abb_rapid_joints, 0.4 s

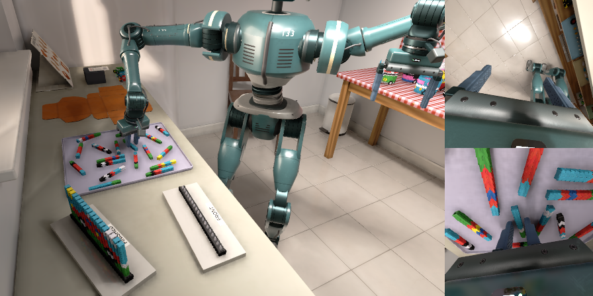R joints 85 77 -120 107 -112 75 -24, 319 -463 30, -16 -29 -94, 89 -47 -1, 24. L joints -1 116 14 112 119 -92 26, 348 391 361, 0 0 -100, 0 -100 0, 110. Torso joints 386. Base. Camera 1187 164 628, -82 -24 -51, -31 95 4
T_ROB_R: MoveAbsJ [84.9,76.8,-120.3,107.1,-112.1,74.7,-24.1], vmax, fine, tool0;
T_ROB_R: g_MoveTo 24.0;
T_ROB_L: MoveAbsJ [-0.6,115.9,14.0,112.0,118.8,-91.6,25.9], vmax, fine, tool0;
T_ROB_L: g_MoveTo 110.0;
Set_torso [386.5];
Set_base [0.0,0.0,0.0];

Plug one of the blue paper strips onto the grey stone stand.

T_ROB_R: MoveAbsJ [83.4,76.4,-120.7,105.9,-112.7,72.8,-24.0], vmax, fine, tool0;
Set_base [-0.1,0.1,0.0];
